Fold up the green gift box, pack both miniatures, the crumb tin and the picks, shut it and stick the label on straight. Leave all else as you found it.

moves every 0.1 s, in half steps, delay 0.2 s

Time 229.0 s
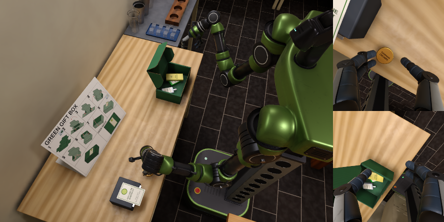C558 R543762532480598506595518526075t500453645i512545647m488546647e600763471 L481788348487599497479500598055t500536646i512465647m488465646e569771331

L509556496
L504542497
hold
hold
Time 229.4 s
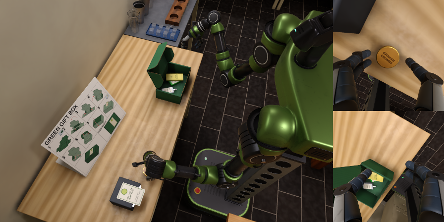C558 R543762531480598506595518526075t500453645i512545647m488546647e600763471 L484799347488599498479500598077t500548646i512454647m488454646e576772331

hold
L501500498
hold
hold
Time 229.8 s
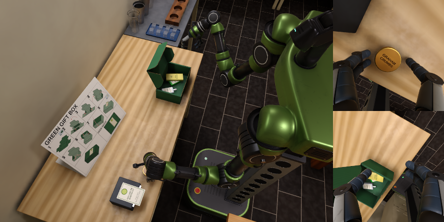C558 R543762531480598506595518526075t500453646i512545647m488546647e600763471 L485803347488599497479500598078t500548646i512453647m488453646e578772331

hold
Lt500496500i500504500m500505500
Lt500495500i500505500
Lm500505500
Lt500495500i500505500m500505500
Lt500495500i500505500m500505500
Lt500495500i500505500m500505500
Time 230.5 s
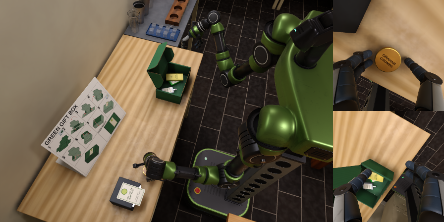C558 R543762531480598506595518526075t500453645i512545647m488546647e600763471 L484803347488599497479500598070t500544646i512457647m488457646e578772331

Lt500495500i500505500m500505500
Lt500495500i500505500m500505500
Lt500495500i500505500m500505500
Lt500495500i500505500m500505500
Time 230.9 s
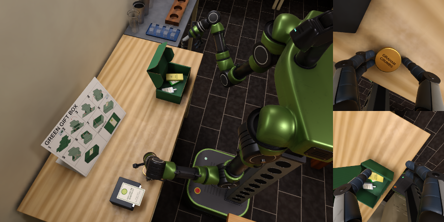C558 R543762531480598506595518526075t500453645i512545647m488546647e600763471 L484803347488599497479500598059t500539646i512462647m488463646e578772331

Lt500500499i500505500m500500501
Lt500497500i500502500m500502500
Lt500491498i500506499m500507499
Lt500484497i500510498m500511498
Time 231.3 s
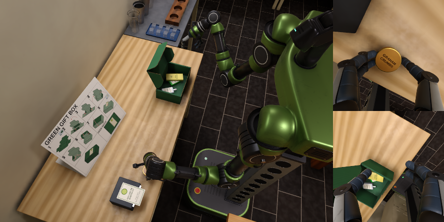C558 R543762531480598506595518526075t500453645i512545647m488546647e600763471 L484803347488599497479500598054t500536645i512466647m488465647e578772331

Lt500483496i500512497m500512497
Li500513497m500513497
Lm500514497
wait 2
L503470499
L502442501
L502414514498500499500
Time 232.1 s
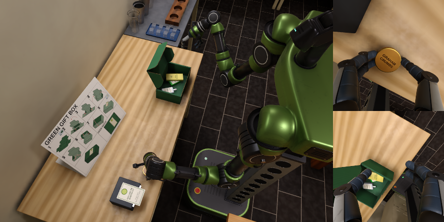C558 R543762531480598506595518526075t500453646i512545647m488546647e600763471 L484803347488599497479500598050t500534645i512467647m488466646e578772331

L501406532497500496500
L505420568497498492500
L508440601498496490500
L514458625498496490500
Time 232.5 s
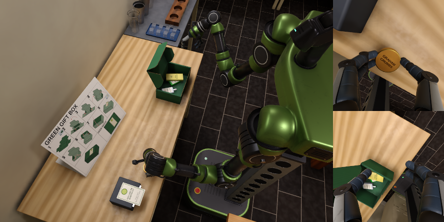C558 R543762531480598506595518526075t500453645i512545647m488546647e600763471 L484792349488599497479501598049t500533645i512469646m488466646e573771331

L520466635497496492500
L528468637499496493500
L532468637
L539468633500498496500
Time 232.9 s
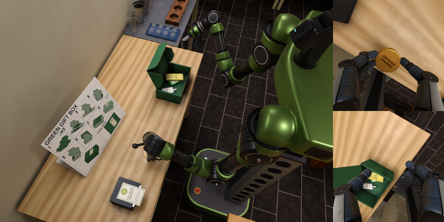C558 R543762531480598506595517526075t500453646i512545647m488546647e600763471 L486784366494600495477504597049t500533645i512469646m488466646e566771334

L541468632502500496500
L547468631502502496500
L552468629
L558470627
